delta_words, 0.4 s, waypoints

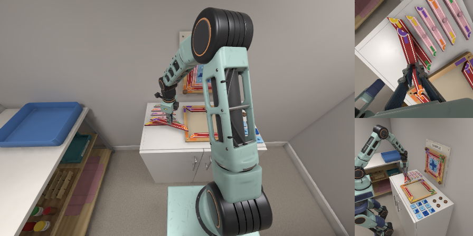R -45 631 496, -1 100 0, 35 0 94, 11. Base. Camera 1509, 0 77 64, 100 0 0

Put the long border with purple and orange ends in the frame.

R right 59 up 2 away 19 cw 30 tipright 1 close 11
